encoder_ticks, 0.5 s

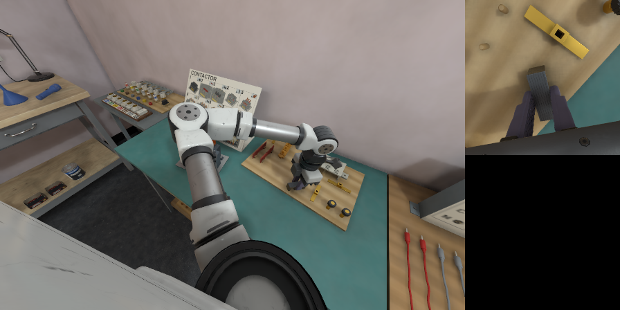R joints -47 103 94 122 81 80 -11, 637 -97 38, 0 0 -100, -89 -46 0, 22. Torso joints 611. Base. Head 20 47. Camera 245 27 552, 64 23 -73, 34 -94 0
1513,3222,3119,3437,2966,2957,1919,22,611,0,0,2048,2273,2583

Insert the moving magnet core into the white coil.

1503,3247,3073,3430,2920,2984,1935,13,611,0,0,2048,2272,2583
